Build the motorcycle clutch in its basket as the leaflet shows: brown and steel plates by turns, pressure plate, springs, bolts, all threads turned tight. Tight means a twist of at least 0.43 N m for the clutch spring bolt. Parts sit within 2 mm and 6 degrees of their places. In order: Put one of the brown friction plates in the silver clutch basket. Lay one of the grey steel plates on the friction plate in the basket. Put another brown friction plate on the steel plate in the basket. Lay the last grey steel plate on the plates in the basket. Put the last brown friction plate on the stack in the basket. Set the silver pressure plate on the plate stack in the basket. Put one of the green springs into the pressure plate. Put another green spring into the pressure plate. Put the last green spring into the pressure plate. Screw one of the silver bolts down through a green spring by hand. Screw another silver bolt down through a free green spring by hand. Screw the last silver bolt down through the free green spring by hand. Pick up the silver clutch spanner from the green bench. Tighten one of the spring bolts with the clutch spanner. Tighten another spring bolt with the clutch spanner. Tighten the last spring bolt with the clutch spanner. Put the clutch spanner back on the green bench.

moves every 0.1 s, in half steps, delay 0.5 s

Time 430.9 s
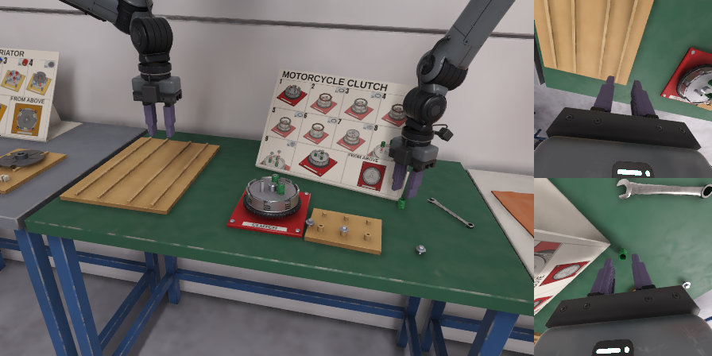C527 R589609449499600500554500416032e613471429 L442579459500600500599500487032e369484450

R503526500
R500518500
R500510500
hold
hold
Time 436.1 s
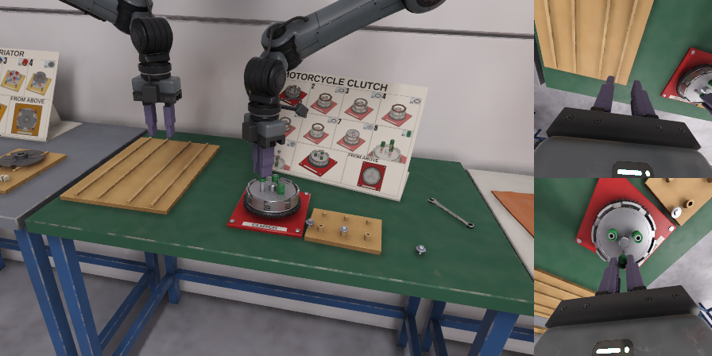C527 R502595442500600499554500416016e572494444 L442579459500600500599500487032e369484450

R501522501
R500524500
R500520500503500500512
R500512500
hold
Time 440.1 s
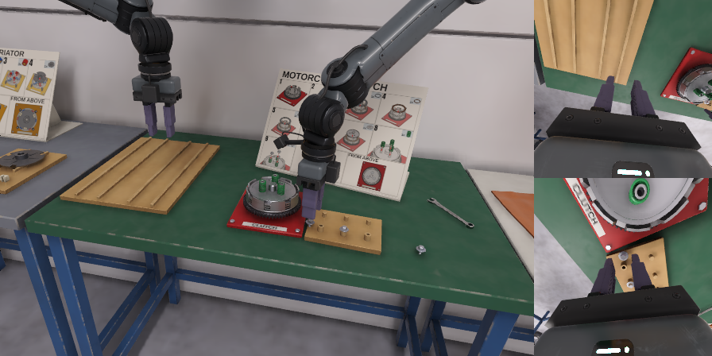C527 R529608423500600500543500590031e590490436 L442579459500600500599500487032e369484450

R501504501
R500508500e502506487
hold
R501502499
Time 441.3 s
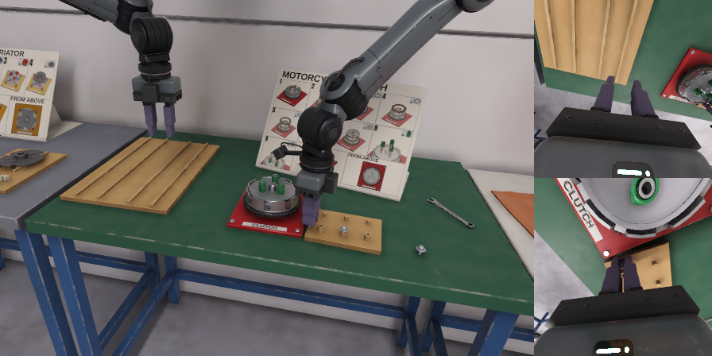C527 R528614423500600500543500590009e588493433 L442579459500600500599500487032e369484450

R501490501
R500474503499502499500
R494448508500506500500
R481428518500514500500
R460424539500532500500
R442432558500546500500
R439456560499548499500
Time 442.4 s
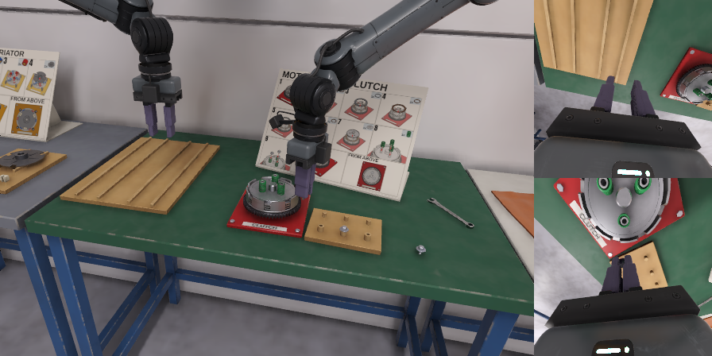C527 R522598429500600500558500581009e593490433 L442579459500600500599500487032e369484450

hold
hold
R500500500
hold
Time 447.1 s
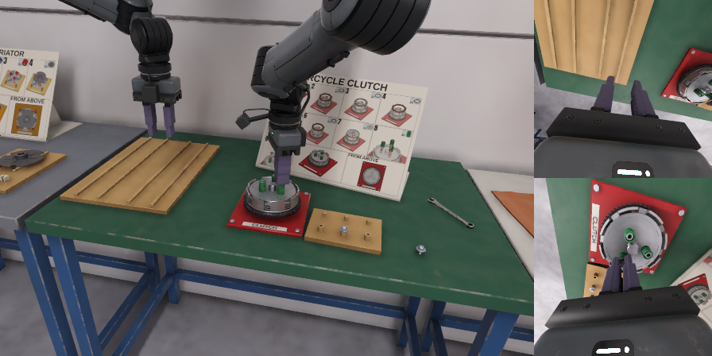C527 R513598439500600500491500600009e527501365 L442579459500600500599500487032e369484450

R500500500500608500500e497500500
R500500500500572500500e500500500
R500500500500532500512
R500500500500512500500e501500501
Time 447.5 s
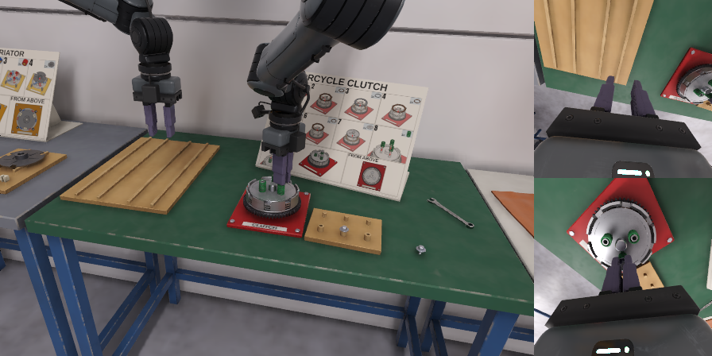C527 R513598439500600500572500570009e524500365 L442579459500600500599500487032e369484450

hold
hold
hold
hold
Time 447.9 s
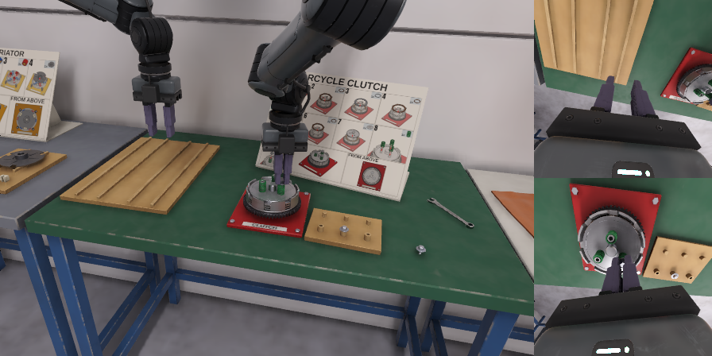C527 R513598439500600500600500503009e524500365 L442579459500600500599500487032e369484450

R500500500500494500500
R500500500500464500500
R500500500500428500500
R500500500500404500500e586518505
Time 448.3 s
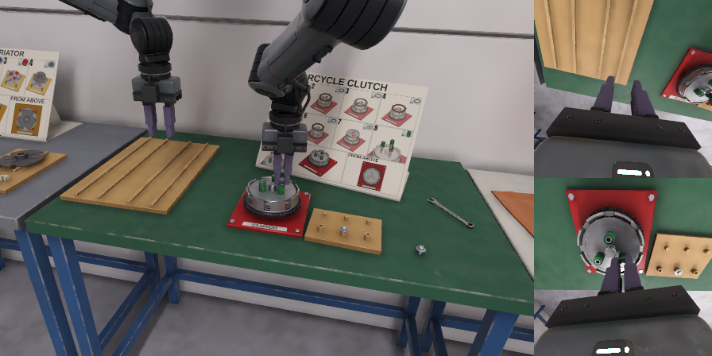C527 R513598439500600500600500498019e524500365 L442579459500600500599500487032e369484450

R500500500500392500500
R503500500500386500500
R500500500500386500500e583508519
R500500500499386501500
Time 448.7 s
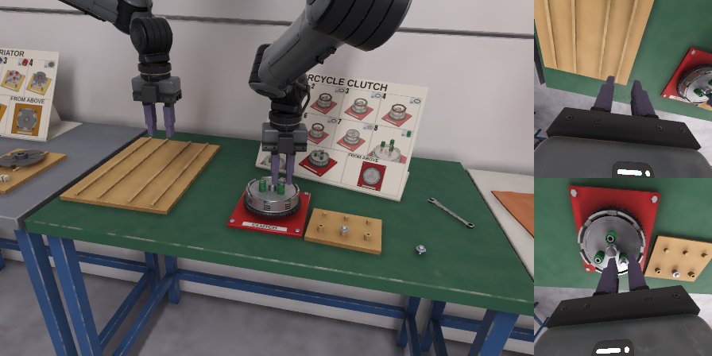C527 R512598439500600500600500510021e527501365 L442579459500600500599500487032e369484450

R500500500499386501500
R497500500500386503500e562502529
R499500501500386503500
R501500501499386501500
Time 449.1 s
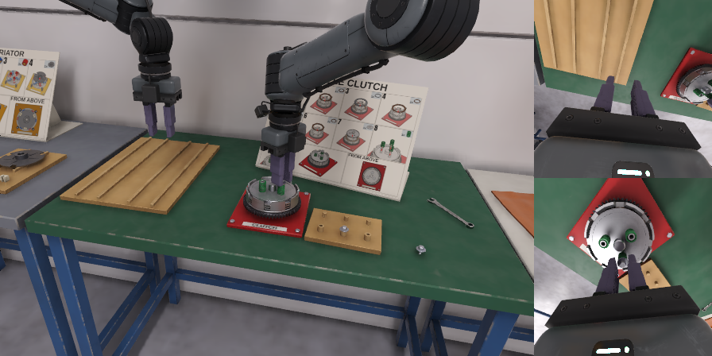C527 R513598439501600500562500578021e546504367 L442579459500600500599500487032e369484450

R497498500499388501500
R499500499500388500500e545498548
R500500500500388500500
R501500501499386501500
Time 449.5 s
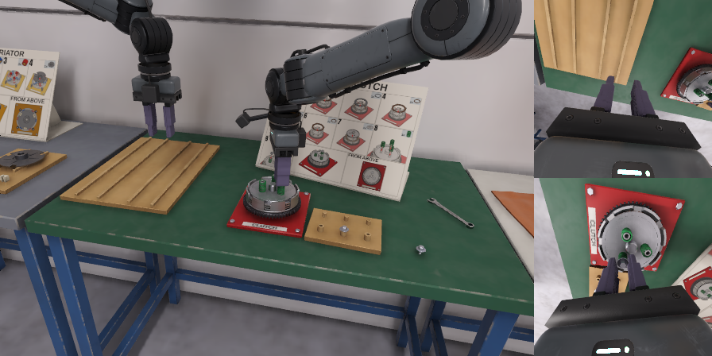C527 R512598439501600500479500598021e562505374 L442579459500600500599500487032e369484450

R499500501499386501500e531496562
R500500500500388500500
R501500501500388500500
R499500499497386500500
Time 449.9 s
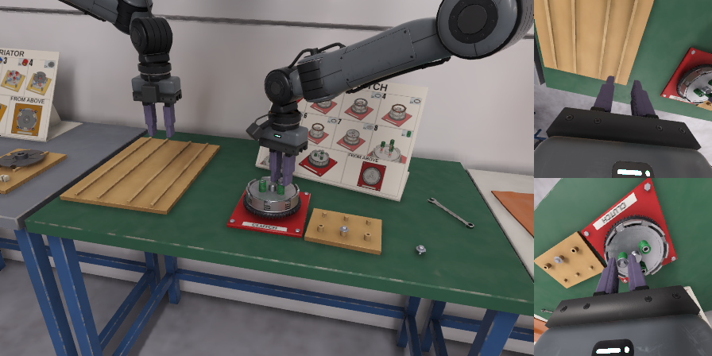C527 R512598439501600501411500546021e573505383 L442579459500600500599500487032e369484450

R497500500497386500500e515486578
R499500501500388500500
R501500501500388500500
R499500499497388500500
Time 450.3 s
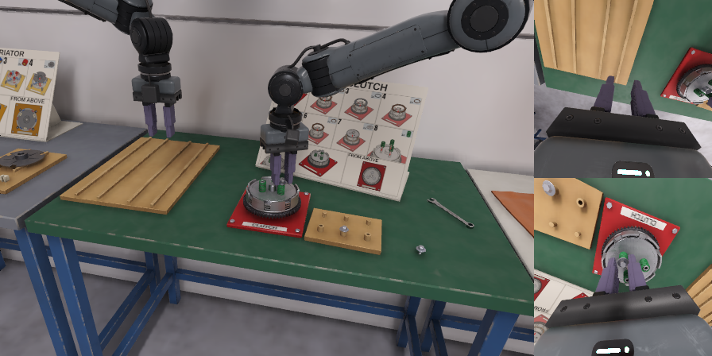C527 R513598439500600501408501461021e581504397 L442579459500600501599500487032e369484450

R497498500499386501500
R499498501500386500500
R500500500500388500500e488474576
R499500499500386500500
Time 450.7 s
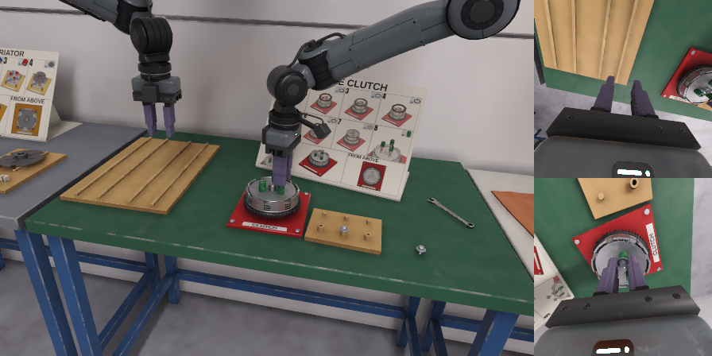C527 R513598439500600501471501404021e585501414 L442579459500600501599500487032e369484450

R501500501500390500500
R501500499499410499500
R500500500499434499479
R499500499500464500500
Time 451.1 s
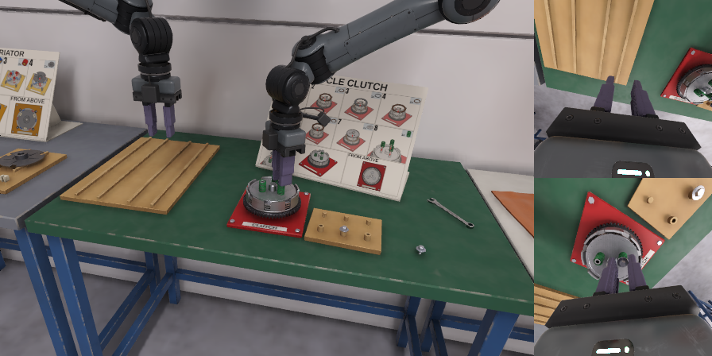C527 R513598439500600500555500417021e585496430 L442579459500600500599500487032e369484450

R500500500500488500500
hold
hold
hold
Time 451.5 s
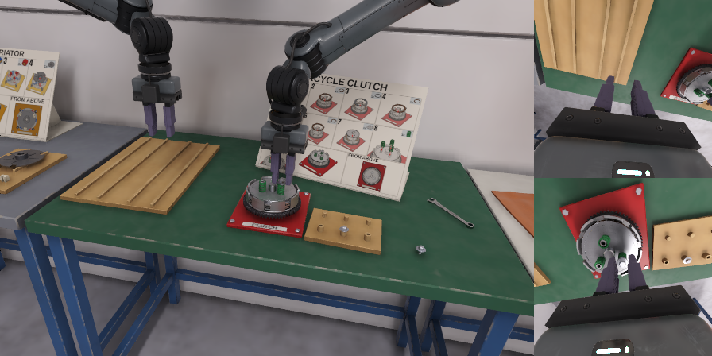C527 R513598439500600500598500482021e581490444 L442579459500600500599500487032e369484450

hold
hold
hold
hold
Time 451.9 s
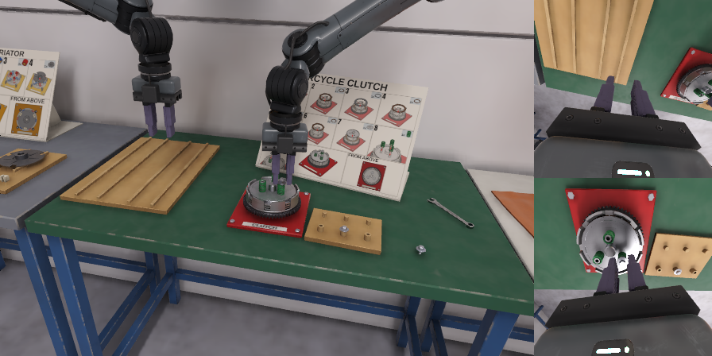C527 R513598439500600500600500498013e579489447 L442579459500600500599500487032e369484450

R500500500500538500500
R500500500500576500500
R500500500500598500500e520522446
R500500500500608500500
R500500500500612500500
R500500500500614500500
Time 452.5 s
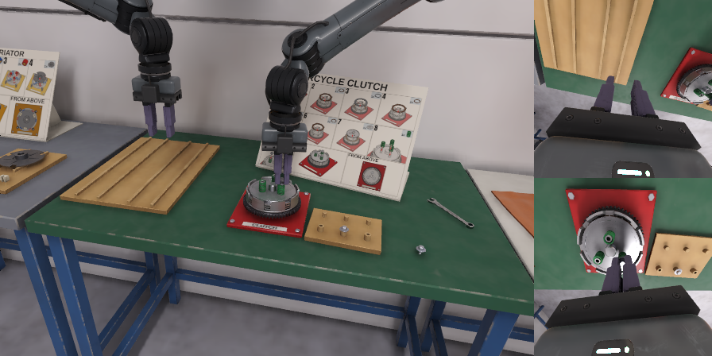C527 R513598439500600500600500494009e579489447 L442579459500600500599500487032e369484450

R501500499500614500500
R501500499500614500500
R501500499500614500500
R501500499500614500500e495518429
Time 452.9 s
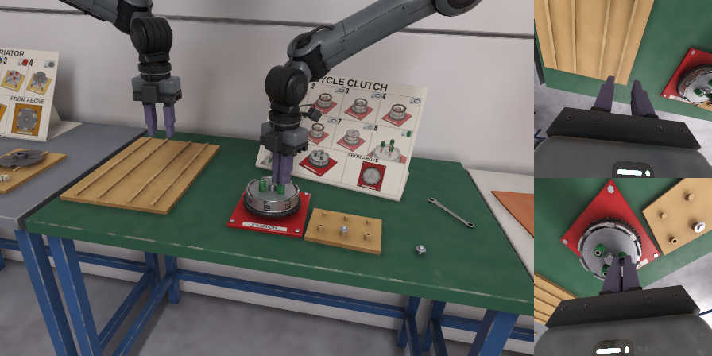C527 R513598439500600500568500426009e583494435 L442579459500600500599500487032e369484450

R501500499500614500500
R501500499500614500500
R501500499500614500500
R501500499500614500500
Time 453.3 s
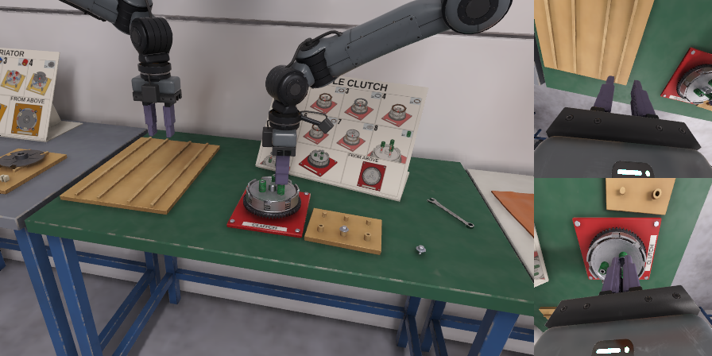C527 R513598439500600500486500401009e585500418 L442579459500600500599500487032e369484450

R500500497500614500500
R500500497500614500500e468504439
R500500497500614500500
R500500497499614501500
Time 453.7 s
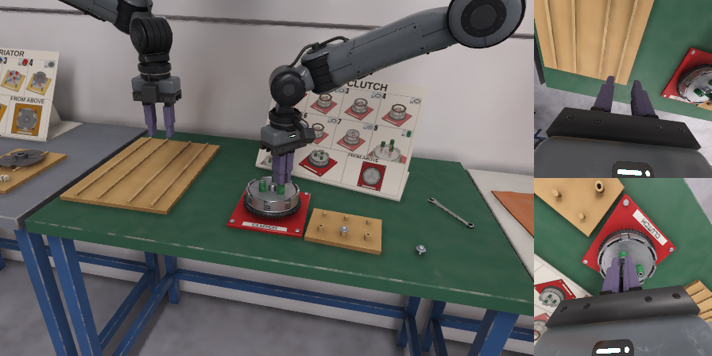C527 R513598439500600500415500448009e582503402 L442579459500600500599500487032e369484450

R500500497499614501500
R500500497500614500500e455500457
R500500497500614500500
R500500497500614500500
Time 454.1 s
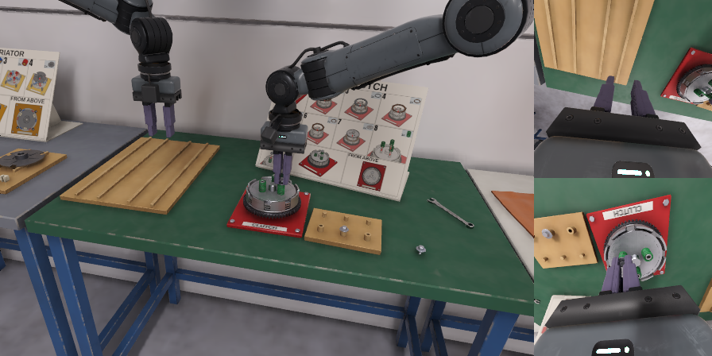C527 R513598439500600501405500532009e576505387 L442579459500600500599500487032e369484450

R499500499500614500500e438498468
R499500499499614501500
R499500499499614501500e424494474
R500500500500614500500
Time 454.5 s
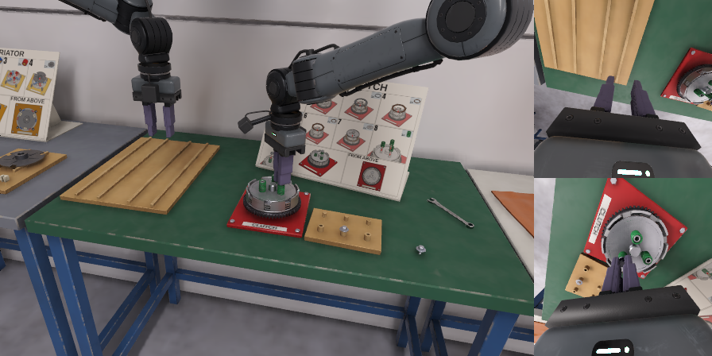C527 R513598439500600500464500593009e566505376 L442579459500600500599500487032e369484450

R500500500500614500500
R500500500500614500500e404484491
R500500500500612500500e410482496
R500500500500606500500e431484501
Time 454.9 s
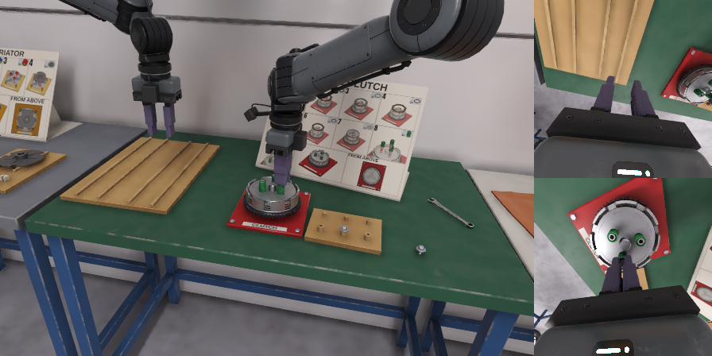C527 R513598439500600500549500587009e552505368 L442579459500600500599500487032e369484450

R501500499500572500500e466492503
R501500499500534500512
Re501500501
hold
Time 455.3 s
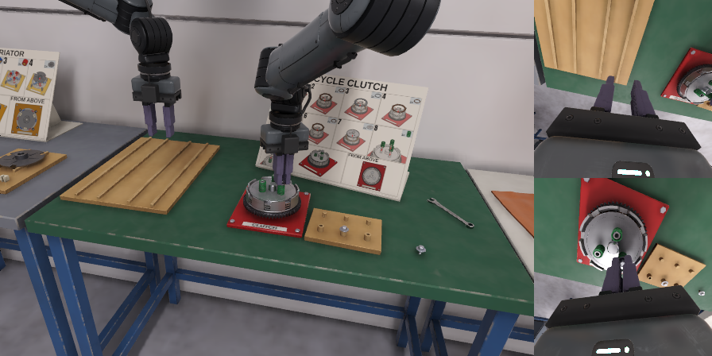C527 R513598439500600500598500518009e532502365 L442579459500600500599500487032e369484450

R500500500500498500500
R496500504500492500500
R499498504500462500500e513504502
R500498503500428500500
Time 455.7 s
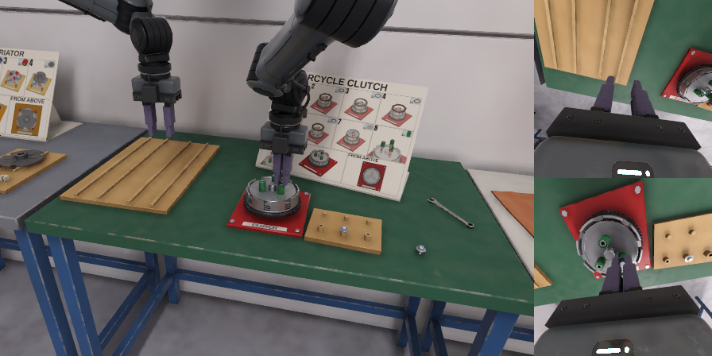C527 R513598439500600500596500472009e522500365 L442579459500600500599500487032e369484450

R499500501500404500500
R500500500500392500500e590518504
R501500501501386501500
R501500501499386501500e588512515
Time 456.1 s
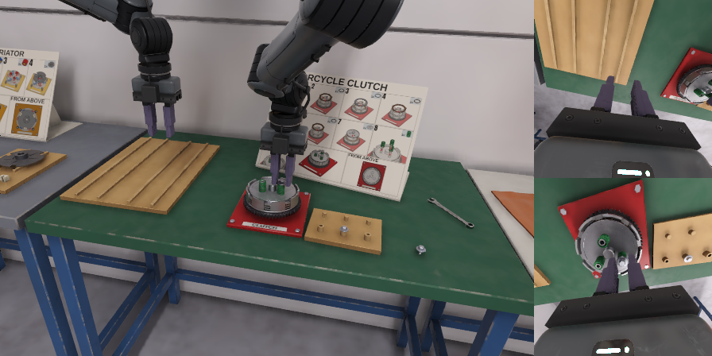C527 R513599439500600500597500478021e523500365 L442579459500600500599500487032e369484450

R499500499499386501500
R500500500500386500500
R497500500499386501500e568502529
R499500501500386503500
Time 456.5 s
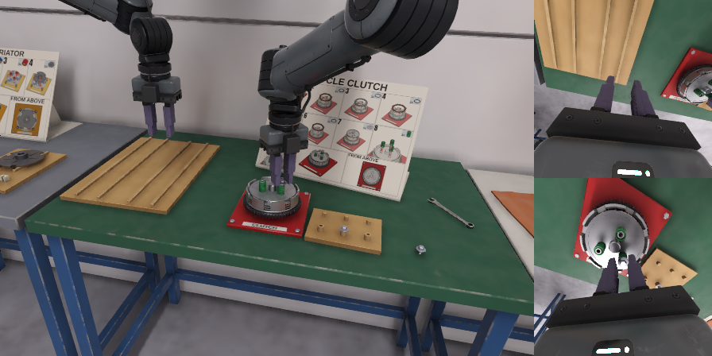C527 R513598439501600500587499550021e537503365 L442579459500600500599500487032e369484450

R500498503500386503500
R497498500499388501500
R499500501500388500500
R500500500500386500500e545498551
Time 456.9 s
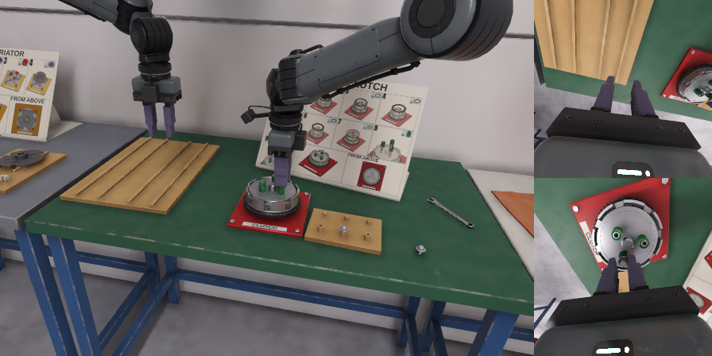C527 R513599439501600500516500599021e556505370 L442579459500600500599500487032e369484450

R500500500499386501500
R499500501499388501500
R497500500499388501500e531496565
R500500500500388500500
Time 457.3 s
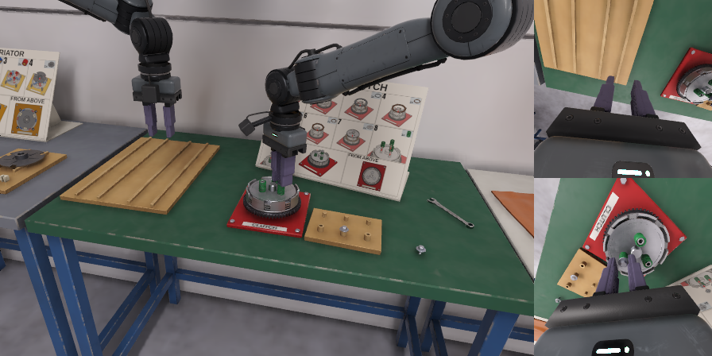C527 R513598439501600500434500576021e568505378 L442579459500600500599500487032e369484450

R500500503500386500500
R499500501497386500500
R499500501497388500500
R500500500500386500500e512484581
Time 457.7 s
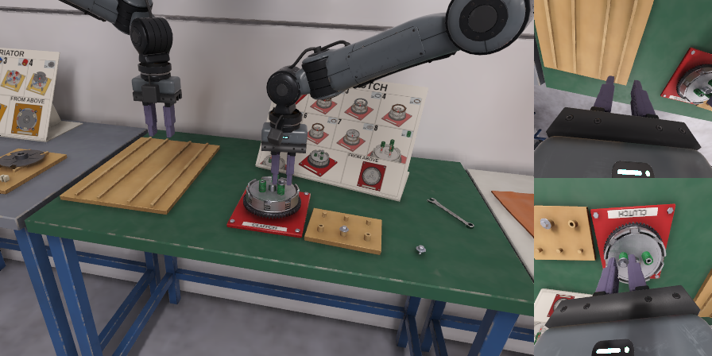C527 R513598439500600501400500498021e577505390 L442579459500600500599500487032e369484450

R499500499500386500500
R499500501500388500500
R497500500499388501500
R500500500499386499500
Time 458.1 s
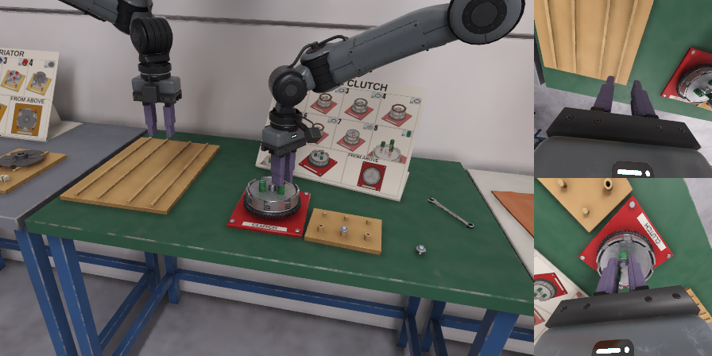C527 R513598439500600500438500422021e583503406 L442579459500600500599500487032e369484450

R500500500500386500500e485472576
R499500499500390500500
R501500501500410500500
R500500500497434500479
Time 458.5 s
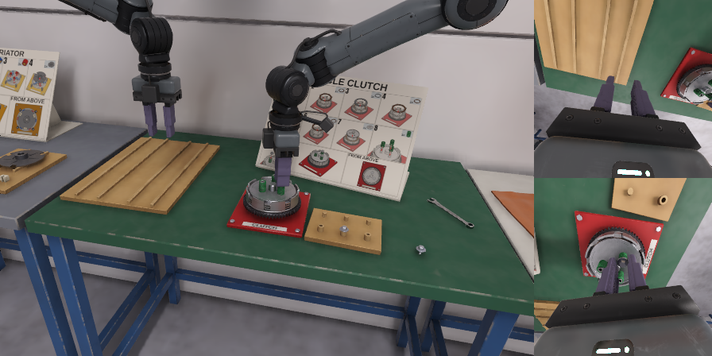C527 R513598439500600501521501402021e585499423 L442579459500600500599500487032e369484450

R500500500499464499500
R499498501500488500500
hold
hold
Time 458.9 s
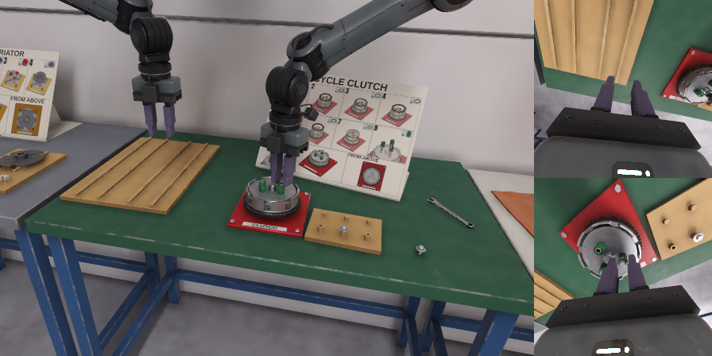C527 R513599439500600501587500451021e583493439 L442579459500600501599500487032e369484450

hold
hold
hold
hold
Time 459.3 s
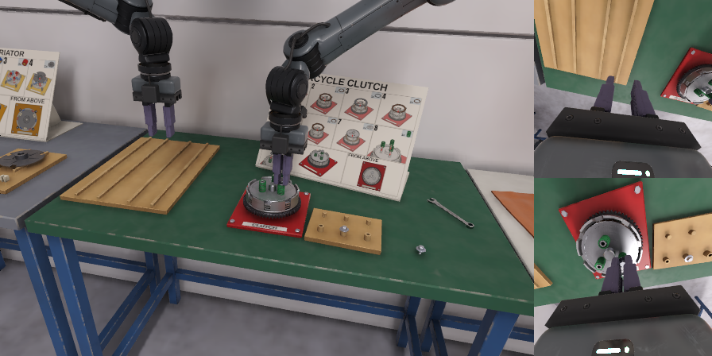C527 R513598439500600500596500473009e581490444 L442579459500600500599500487032e369484450

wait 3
R500498500500538500500
R500498500500576500500
R500498500500596500500
R500498500500608500500e515524438
R500498500500614500500
R500498500500614500500
R500498500500614500500
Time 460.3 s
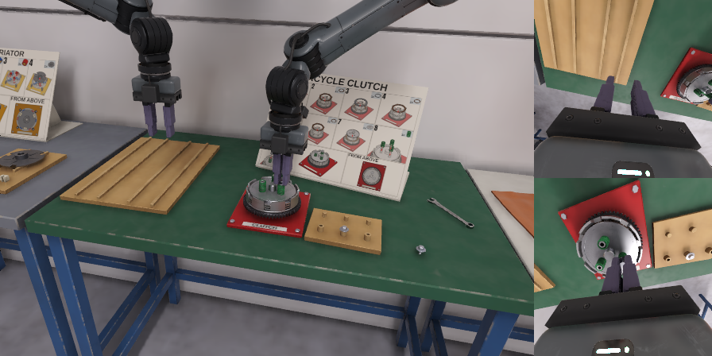C527 R513599439500600500592500461009e581491442 L442579459500600500599500487032e369484450

R500498500500614500500
R500498500500614500500
R501498499500614500500e489516429
R501498499500614500500
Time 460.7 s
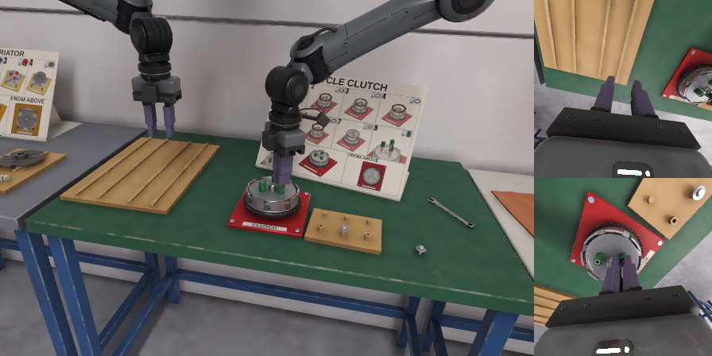C527 R513599439500600500536500407009e584497428 L442579459500600500599500487032e369484450

R501498499500612500500
R501498499500614500500
R501498499500614500500
R501498499500614500500
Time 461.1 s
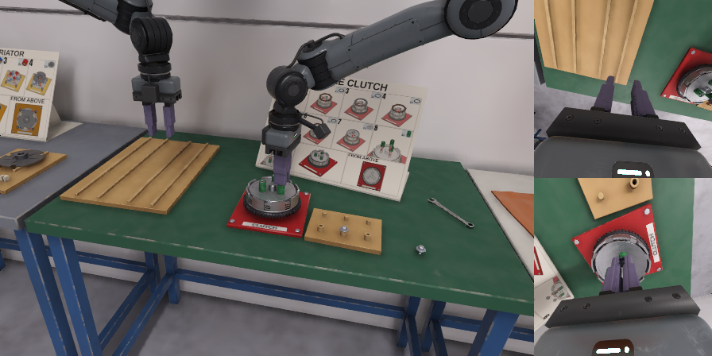C527 R513599439500600500451500413009e584502411 L442579459500600500599500487032e369484450

R501498499500614500500e464504443
R500498500500614500500
R500498500500614500500
R500498500500614500500
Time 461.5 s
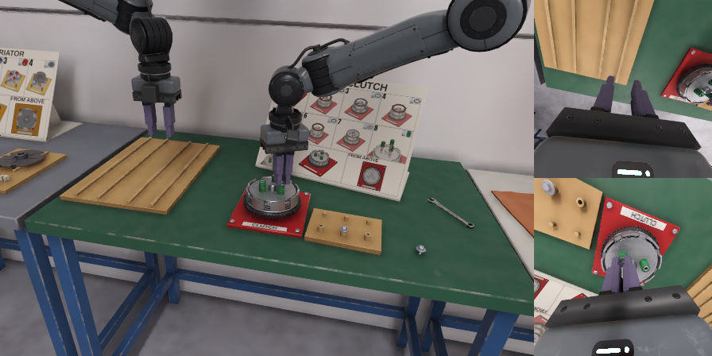C527 R513599439500600500402500482009e579504395 L442579459500600500599500487032e369484450

R500498500500614500500e449500457
R500498500500614500500
R500498500500614500500e439496464
R500498500501614501500
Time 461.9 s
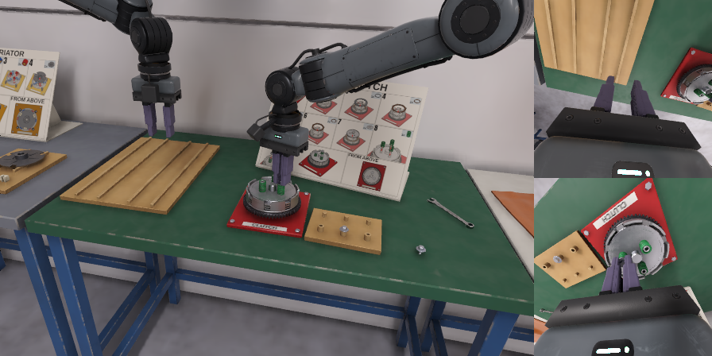C527 R513599439500600500423500564009e571505382 L442579459500600500599500487032e369484450

R500500500501614501500e428494473
R500500500500614500500
R500500500500614500500
R500500500500614500500e405484489
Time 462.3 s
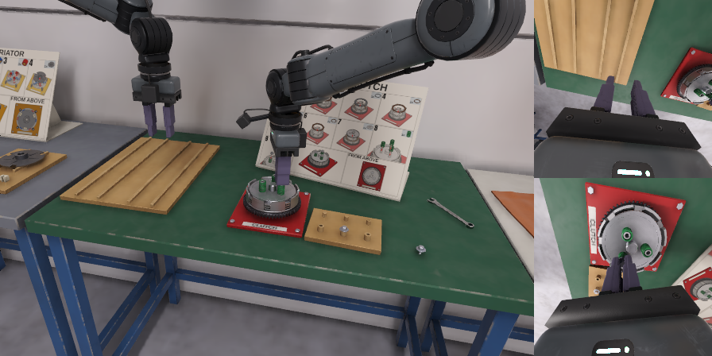C527 R513599439501600500500500600009e560505372 L442579459500600500599500487032e369484450

R500500500500610500500
R500500500500592500500e425484501
R500500500500566500512e467492501
R501500499500536500500
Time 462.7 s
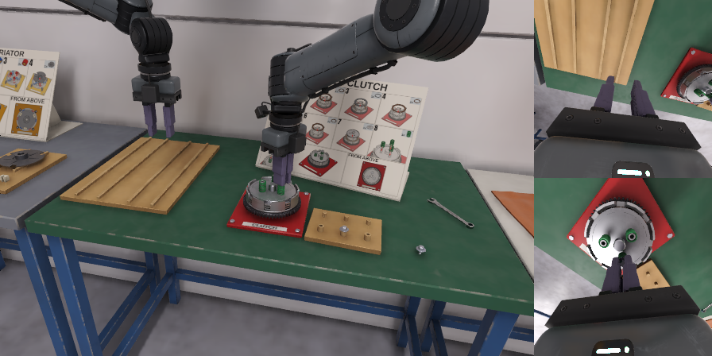C527 R513599439500600500577500563009e544504366 L442579459500600500599500487032e369484450

hold
hold
hold
hold
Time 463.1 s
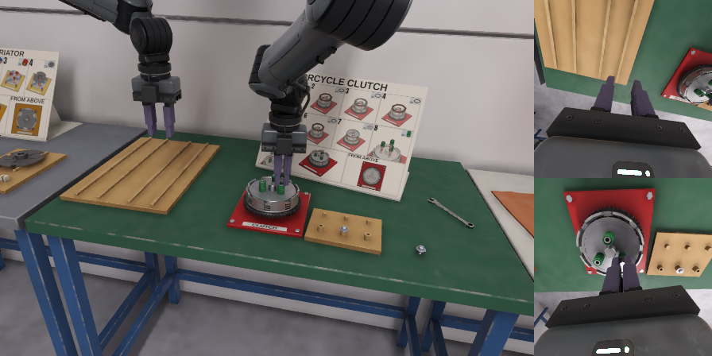C527 R513599439500600500599500487009e524500365 L442579459500600500599500487032e369484450

R497498503500492500500
R499498501500462500500e504502501
R501500501500428500500e517506500
R500500500500404500500
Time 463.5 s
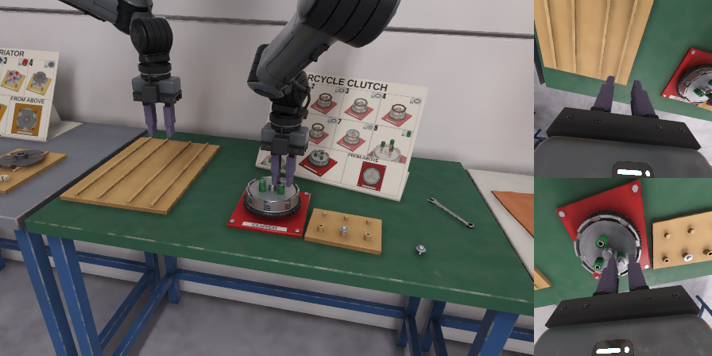C527 R513599438500600500596500471021e523500365 L442579459500600500599500487032e369484450

R501500501500392500500e588520501
R501500501499388501500
R500500500499386501500e592512513
R497498500500386500500
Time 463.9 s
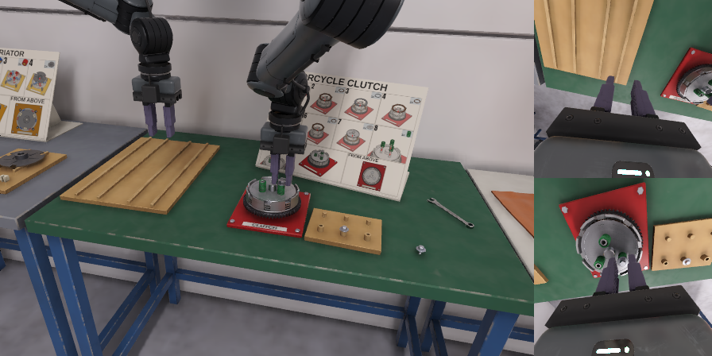C527 R513599439500600500599500484021e523500365 L442579459500600500599500487032e369484450

R501500499500386500500
R500500500499386501500
R499500501499386501500e563502527
R499498501500388503500
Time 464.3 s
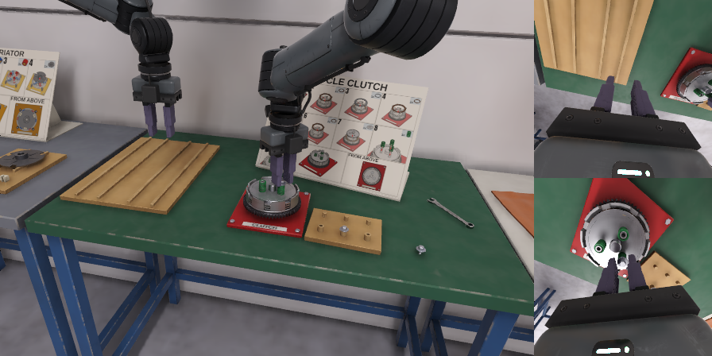C527 R513599439500600500581500559021e539504366 L442579459500600500599500487032e369484450

R500498500499386501500
R497500500499386501500e549500544
R499500501499386501500
R501500501499388501500
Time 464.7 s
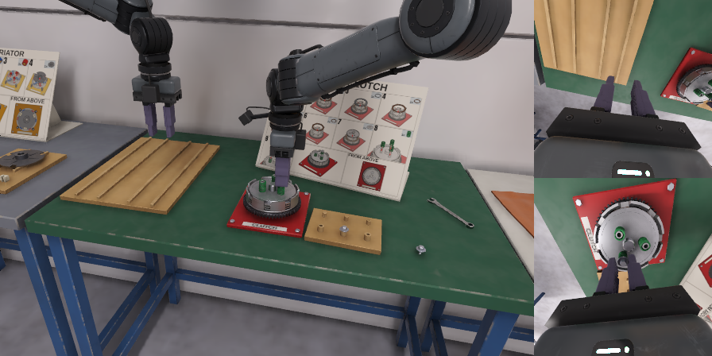C527 R513599439501600500505500600021e557505371 L442579459500600500599500487032e369484450

R499500499499388501500
R499500501500386500500
R500500503500388500500e531494568
R500500500499398501500
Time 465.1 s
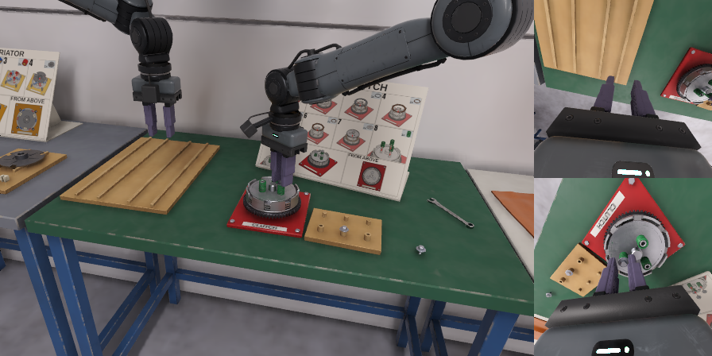C527 R513598439501600500426500568021e570505380 L442579459500600500599500487032e369484450

R500500500499414501500
R499500499497450500500
R497500500499484499479
hold
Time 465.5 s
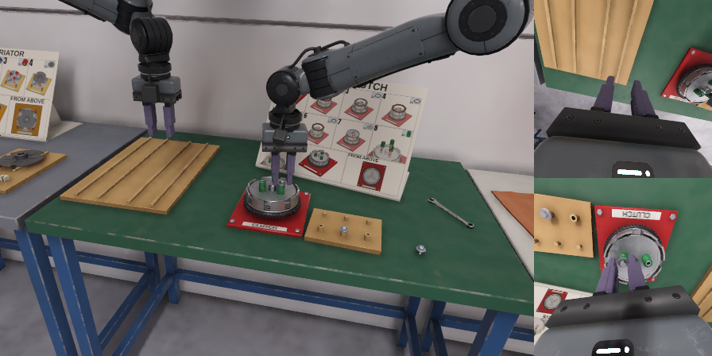C527 R513598439501600501401501486021e578505392 L442579459500600500599500487032e369484450

R500500500
hold
hold
hold
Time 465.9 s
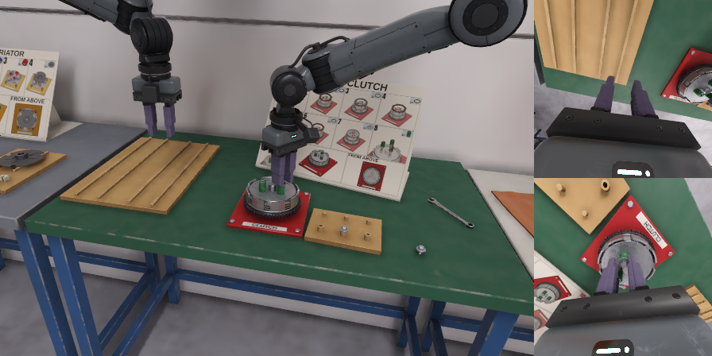C527 R513598439500600500428500431021e582503403 L442579459500600501599500487032e369484450

hold
hold
R500500500501536501500
R500500500501576501500
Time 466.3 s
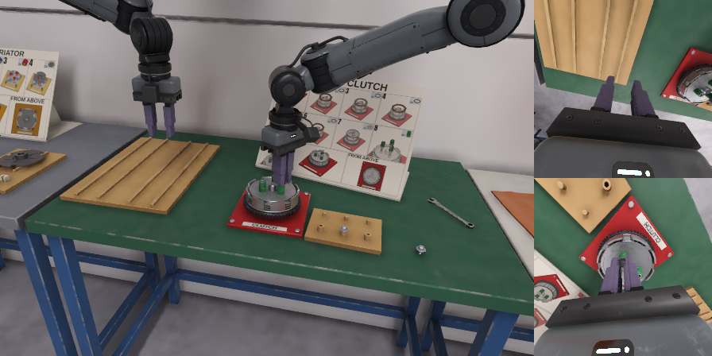C527 R513598439500600500428500431010e582503403 L442579459500600500599500487032e369484450

R500500500500598500500e478508443
R500500500499608501500
R500500500500614500500
R500500500500616500500
R500500500500616500500e461502446
